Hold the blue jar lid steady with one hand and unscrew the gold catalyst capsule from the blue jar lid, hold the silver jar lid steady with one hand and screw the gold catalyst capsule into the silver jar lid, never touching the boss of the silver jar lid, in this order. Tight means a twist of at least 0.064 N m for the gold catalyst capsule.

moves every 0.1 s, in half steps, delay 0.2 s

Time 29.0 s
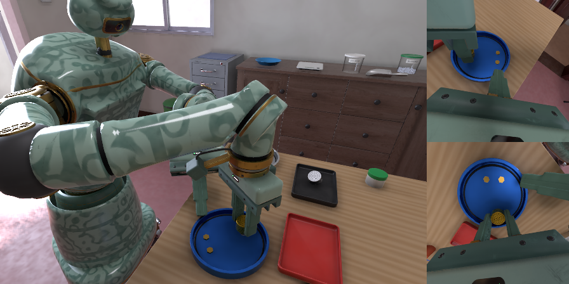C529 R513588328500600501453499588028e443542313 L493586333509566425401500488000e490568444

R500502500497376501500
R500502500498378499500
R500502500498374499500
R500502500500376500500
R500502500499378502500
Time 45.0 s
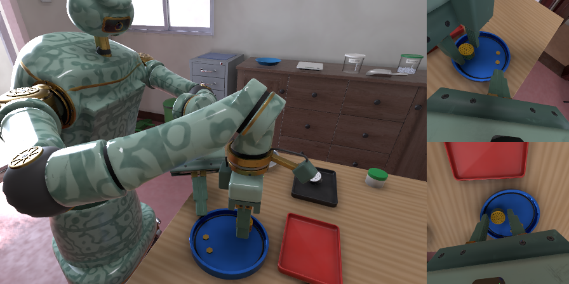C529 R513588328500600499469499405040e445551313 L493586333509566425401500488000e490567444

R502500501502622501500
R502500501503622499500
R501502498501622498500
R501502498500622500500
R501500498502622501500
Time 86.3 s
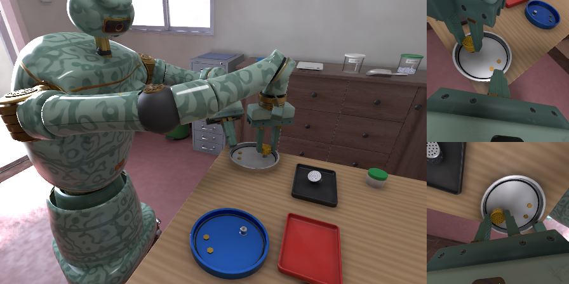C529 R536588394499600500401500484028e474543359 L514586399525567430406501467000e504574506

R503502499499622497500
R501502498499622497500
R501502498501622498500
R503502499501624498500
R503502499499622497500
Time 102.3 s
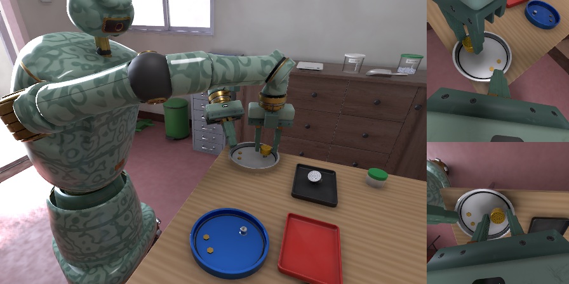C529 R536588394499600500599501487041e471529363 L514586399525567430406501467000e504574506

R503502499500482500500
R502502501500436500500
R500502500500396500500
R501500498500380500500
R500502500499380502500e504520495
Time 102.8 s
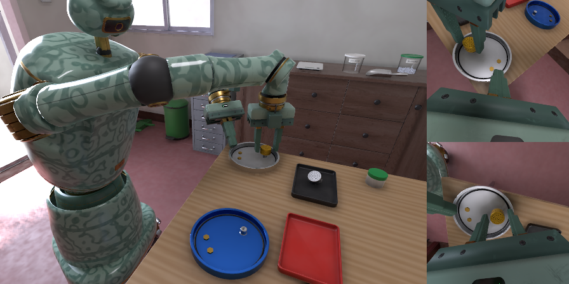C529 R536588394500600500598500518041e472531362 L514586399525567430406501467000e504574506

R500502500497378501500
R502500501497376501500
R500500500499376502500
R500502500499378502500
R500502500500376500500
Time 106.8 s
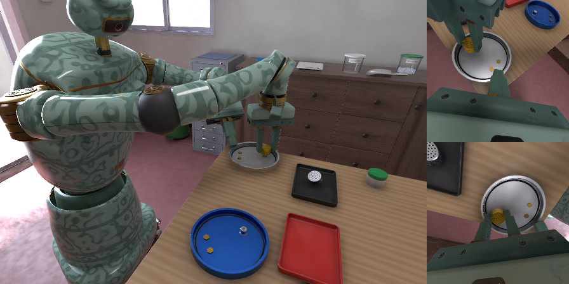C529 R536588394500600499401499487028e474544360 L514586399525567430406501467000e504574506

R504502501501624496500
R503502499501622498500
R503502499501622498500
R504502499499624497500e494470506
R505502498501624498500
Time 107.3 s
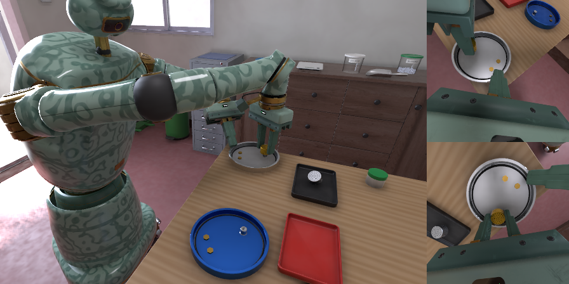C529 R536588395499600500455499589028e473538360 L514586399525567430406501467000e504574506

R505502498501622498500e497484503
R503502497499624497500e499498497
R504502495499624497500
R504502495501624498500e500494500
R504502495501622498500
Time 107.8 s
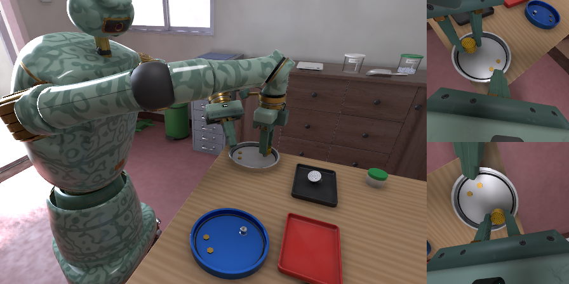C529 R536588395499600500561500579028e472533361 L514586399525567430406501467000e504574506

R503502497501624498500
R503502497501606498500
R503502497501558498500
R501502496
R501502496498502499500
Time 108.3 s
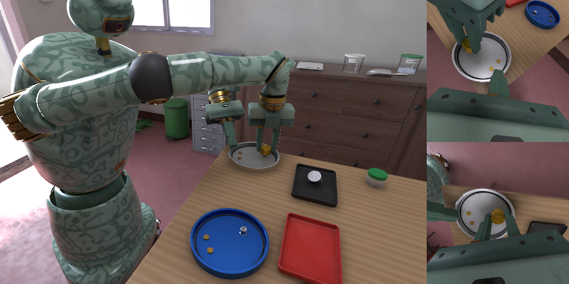C529 R536588395499600501600501495028e472530363 L514586399525567430406501467000e504574506

hold
hold
R503502499501500498512
hold
hold
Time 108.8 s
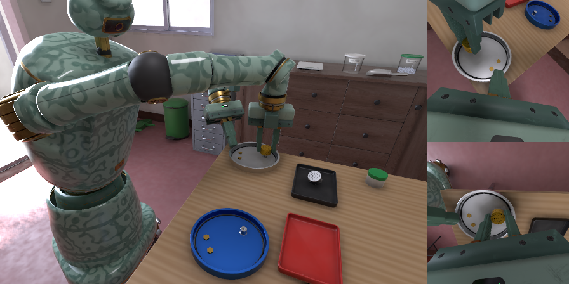C529 R536588395499600500599501486028e471529363 L514586399525567430406501467000e504574506

R500500500498498499500
R500500500498480499500
R501500498499436502500
R501502498499396502500
R501502498499380502500
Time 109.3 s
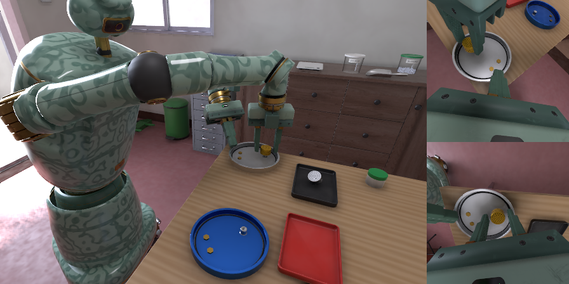C529 R536588394500600500600500497040e471529362 L514586399525567430406501467000e504574506

R500502500498376499500
R502502501498378499500
R502502501499376502500
R500502500499378502500e506520500
R500502500497376501500
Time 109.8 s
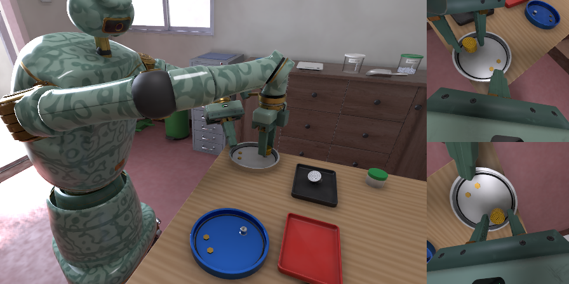C529 R536588394500600500558500582040e473536360 L514586399525567430406501467000e504574506

R501500498498378499500
R500502500499378502500
R500502500499376502500
R502502501497378501500
R502502501498378499500
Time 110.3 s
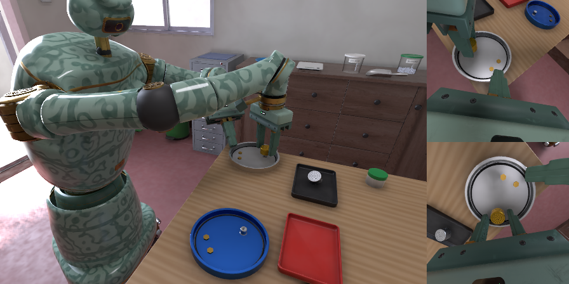C529 R536588394500600500442500581040e474542359 L514586399525567430406501467000e504574506

R500500500500376500500
R500500500499376502500
R502502501497378501500
R502502501498378499500
R501502498500378500500
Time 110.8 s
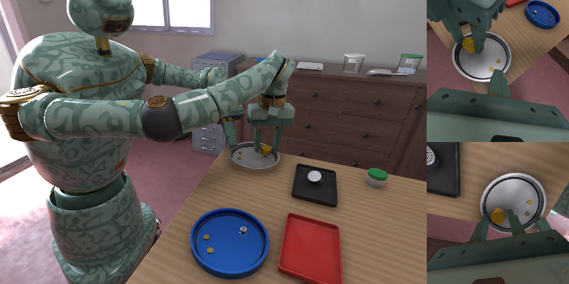C529 R536588394500600500400500494040e475549360 L514586399525567430406501467000e504574506

R500502500499378502500
R500502500498378499500
R500500500498378499500e501514504
R501500498500376500500e501504503
R502500501499378502500e501498504
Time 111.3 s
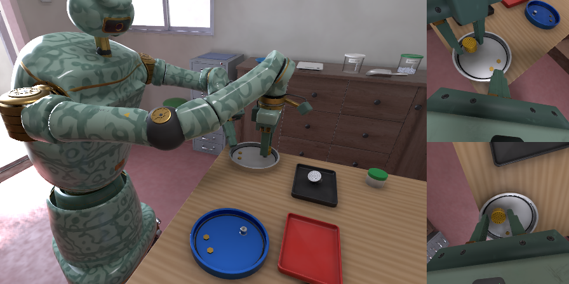C529 R536588394501600500473500404040e475555363 L514586399525567430406501467000e504574506

R502502501499378502500e497500501
R500502500500376500500
R500500500500394500476
R500500500500442500500
hold
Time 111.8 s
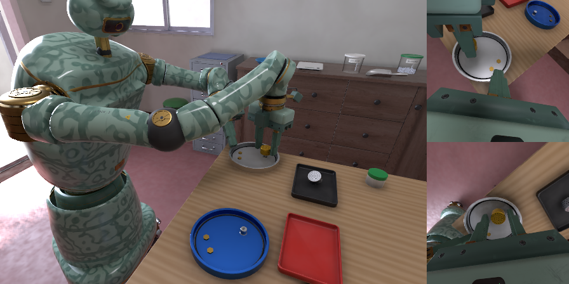C529 R536588394500600500567500426040e475556363 L514586399525567430406501467000e504574506

R502502501500498500500
R502502501500518500500
R502502501500564500500
R500502500500604500500
R500502500501622498500
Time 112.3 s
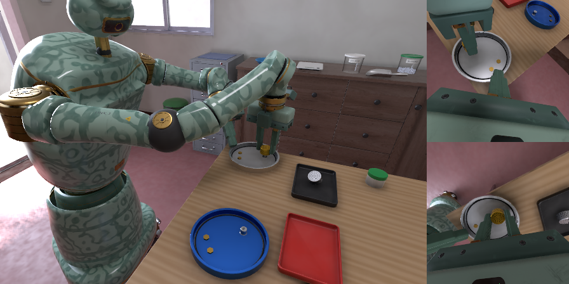C529 R536588394500600500578500437028e475557364 L514586399525567430406501467000e504574506

R502502501501624498500
R502502501500624500500
R502502501500622500500
R502502501501624498500
R502502501501622498500
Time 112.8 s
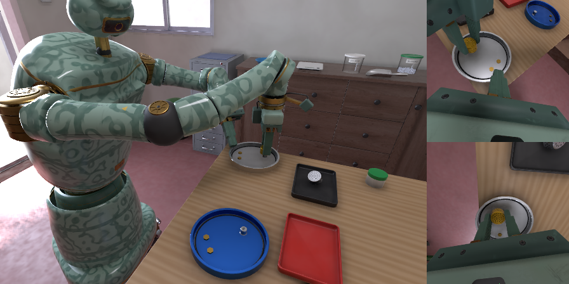C529 R536588394500600500491500400028e475552361 L514586399525567430406501467000e504574506

R502502501501624498500
R502502501501622498500
R502502501503624499500
R502502501501624498500e495472496
R502502501501624498500
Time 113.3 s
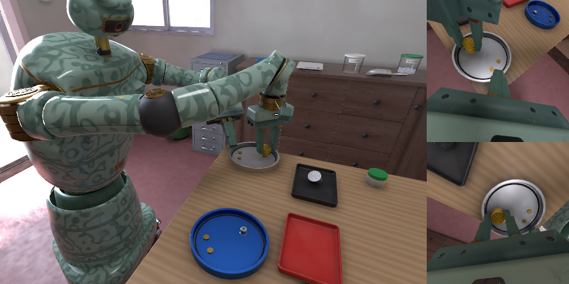C529 R536588394500600499406500465028e474546360 L514586399525567430406501467000e504574506

R502502501501622498500
R502502501501620498500
R503502499501624498500
R503502499501624498500e495472502
R503502499499622497500
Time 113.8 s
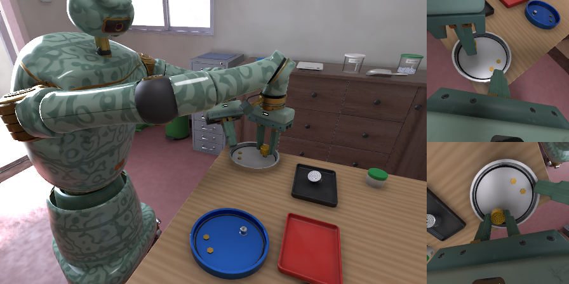C529 R536588394499600500436499577028e473539360 L514586399525567430406501467000e504574506

R504502499499622497500
R504502499501622498500
R503502499499624497500e499492502
R503502499499622497500
R503502499501622498500e499498497
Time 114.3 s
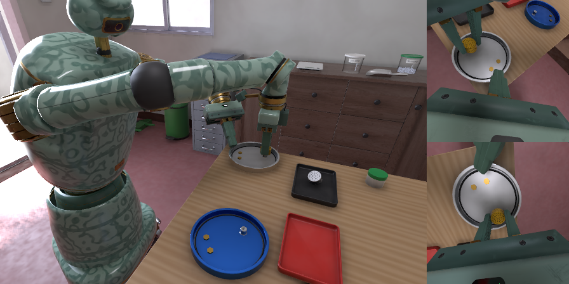C529 R536588395499600500543500591028e472533362 L513586399525567430406501467000e504574506

R503502499501624498500
R503502499501624498500
R503502499501604498500
R503502499501558498500
hold
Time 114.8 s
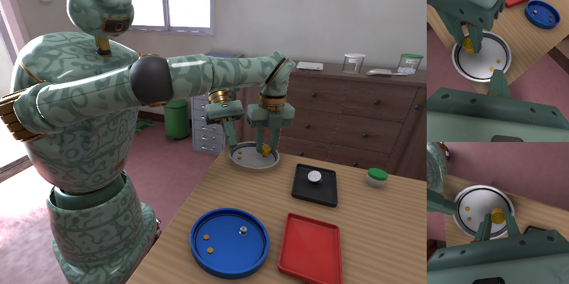C529 R536588395499600500600501502028e472531362 L514586399525567430406501467000e504574506

hold
R503502499498500499512
hold
R503502499501498498500
hold
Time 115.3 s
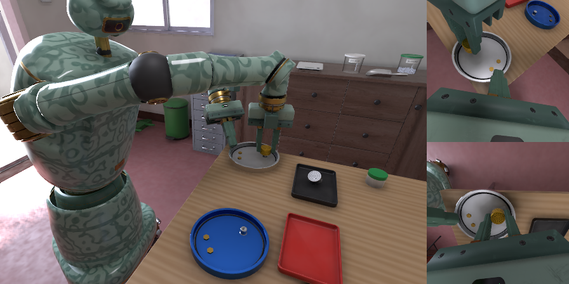C529 R536589394499600500599501486040e472530363 L514586399525567430406501467000e504574506

R501500498500496500500
R500500500500460500500
R502500501500412500500
R500502500499386502500
R500502500497380501500
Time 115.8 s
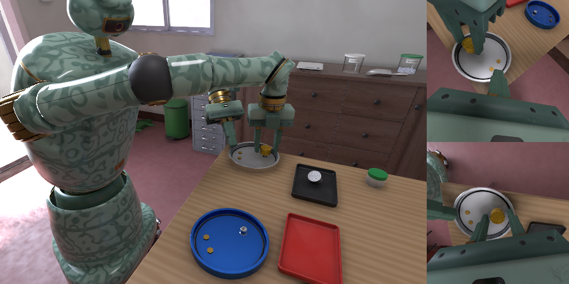C529 R536589394500600500600500498040e471530362 L514586399525567430406501467000e504574506

R501502498498378499500
R501502498500378500500
R500502500499376502500
R502500501497376501500e504520501
R502500501497376501500
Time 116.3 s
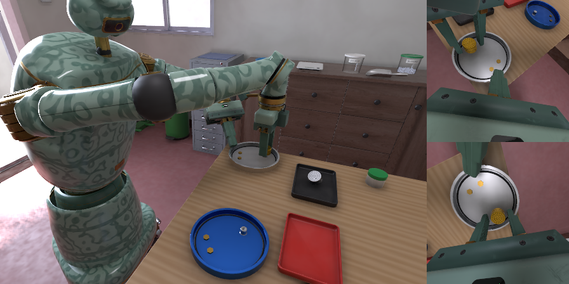C529 R536589394500600500538500592040e473537359 L514586399525567430406501467000e504574506

R500502500499378502500
R500502500499378502500
R501502498498378499500
R502502501498378499500
R502502501499376502500
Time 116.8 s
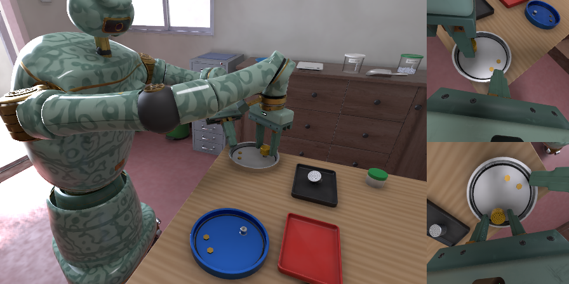C529 R536588394500600500433500574040e474543360 L514586399525567430406501467000e504574506

R500502500499376502500
R500502500498378499500
R501500498498378499500
R502500501499376502500
R502502501499378502500
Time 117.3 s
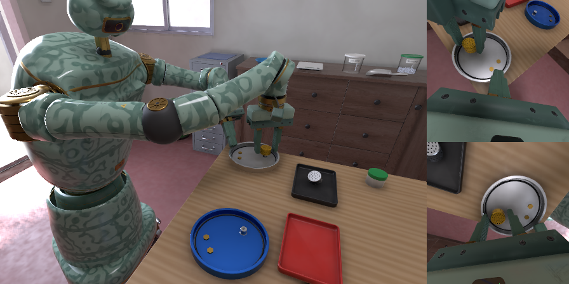C529 R536589394500600500404500472040e475550360 L514586399525567430406501467000e504574506

R500502500498378499500
R500502500500378500500
R500500500500378500500e501510504
R500502500500376500500e501500498
R500500500498376499500e501498498
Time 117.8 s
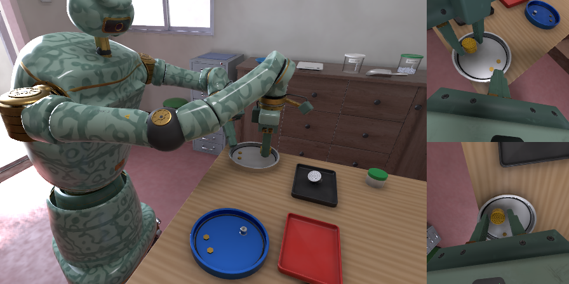C529 R536589394500600500484500401040e475556363 L514586399525567430406501467000e504574506

R503500499498378499500e501502503
R502500501499380502476
R500502500499416502500
R500502500500464500500
hold
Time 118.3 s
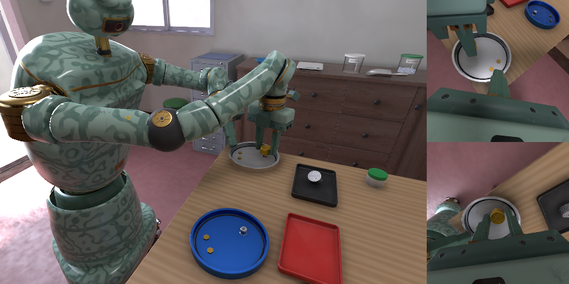C529 R536588394500600500574500433035e475557364 L514586399525567430406501467000e504574506

R500502500500504500500
R500502500500540500500
R500502500502588501500
R500502500500618500500
R500502500501622498500
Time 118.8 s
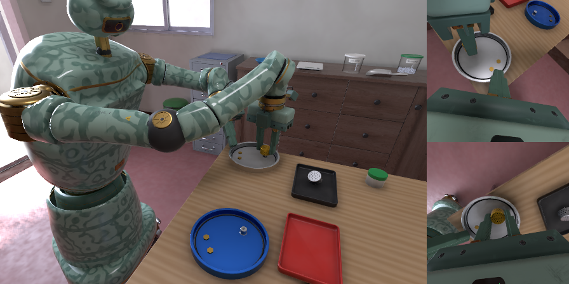C529 R536588394500600500572500430028e475557364 L514586399525567430406501467000e504574506

R500502500503624499500
R500502500503622499500
R502502501502624501500
R502502501502624501500
R502502501501624498500
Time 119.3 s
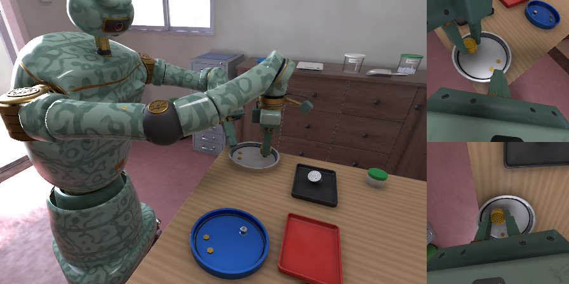C529 R536588394500600500469500405028e475551361 L514586399525567430406501467000e504574506

R502502501501622498500
R502502501503624499500
R502502501503622499500
R502502501501622498500
R502502501501622498500e495474496
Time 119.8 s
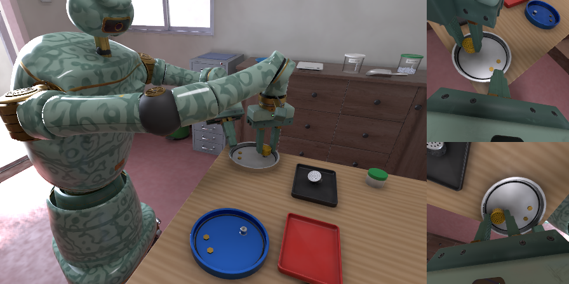C529 R536589394499600500401499488028e474545360 L514586399525567430406501467000e504574506

R502502501501624496500
R503502499501622498500
R503502499501622498500
R503502499499624497500e494470504
R503502499501622498500
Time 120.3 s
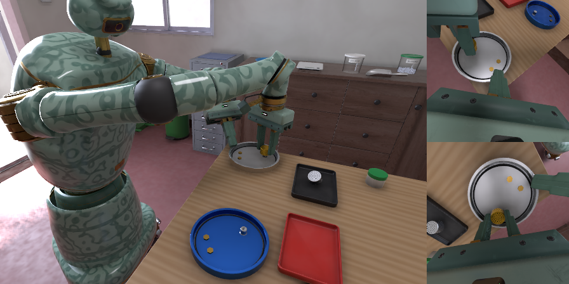C529 R536589394499600500436499577028e473539360 L514586399525567430406501467000e504574506

R503502499501624498500
R503502499499622497500e497488503
R503502499501624498500e499498497
R503502499501624498500e501502498
R503502499500622500500
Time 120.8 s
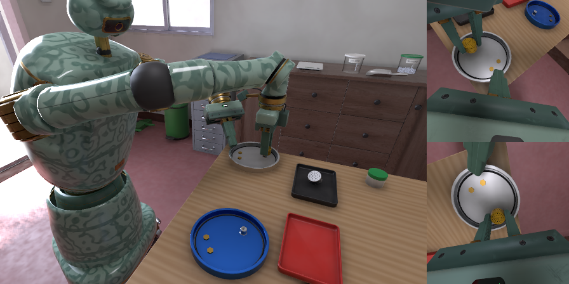C529 R536589394499600500542500591028e472533361 L514586399525567430406501467000e504574506

R503502499501622498500
R503502499501620498500
R503502499501582498500
R503502499501534498500
hold
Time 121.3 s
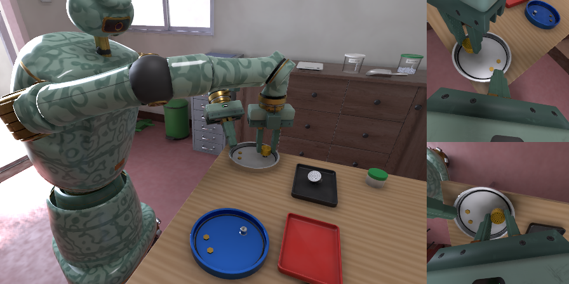C529 R536589394499600500600501493028e472530363 L514586399525567430406501467000e504574506

hold
R503502499501498498512
hold
hold
R502502501500500500500
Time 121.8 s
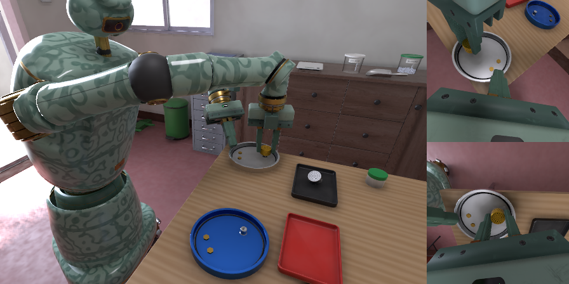C529 R536589394500600500599501487040e471530363 L514586399525567430406501467000e504574506

R500500500500498500500
R500500500500460500500
R500500500500412500500
R500502500497384501500
R503502499497380501500
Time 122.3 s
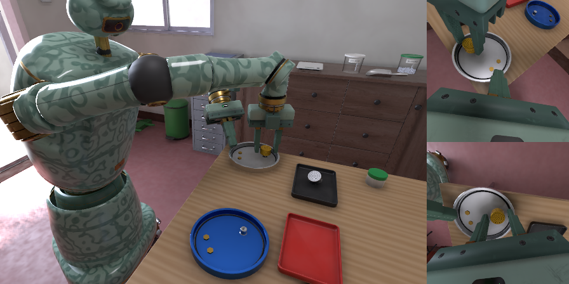C529 R536589394500600500600500507040e471530362 L514586399525567430406501467000e504574506

R503500499500376500500
R500502500500378500500
R500502500497378501500
R500502500497378501500
R500500500499378502500e503518499
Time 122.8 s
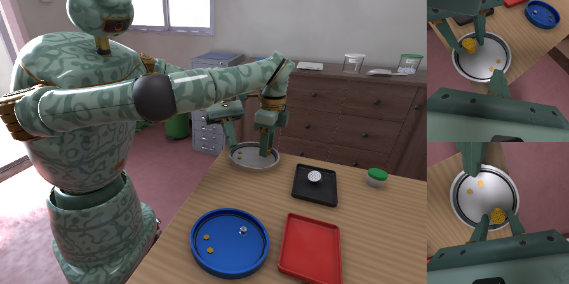C529 R536589394500600500538500592040e473537359 L514586399525567430406501467000e504574506

R500500500499378502500
R502502501498378499500
R502502501498378499500
R501502498497376501500
R500500500499376502500
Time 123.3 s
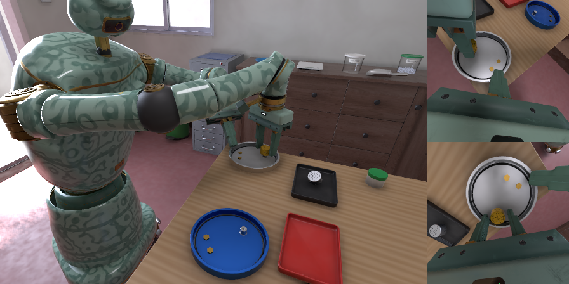C529 R536589394500600500434500575040e474543359 L514586399525567430406501467000e504574506

R500502500499378502500
R500502500498376499500
R502500501498378499500
R502500501499376502500
R500502500499376502500
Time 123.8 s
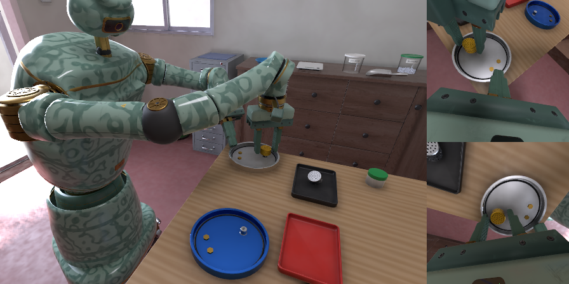C529 R536589394500600500401500483040e475550360 L514586399525567430406501467000e504574506

R500502500498378499500
R500502500498380499500
R502500501500378500500e501510504
R503500499499378502500e499500502
R501500498499376502500e500498500
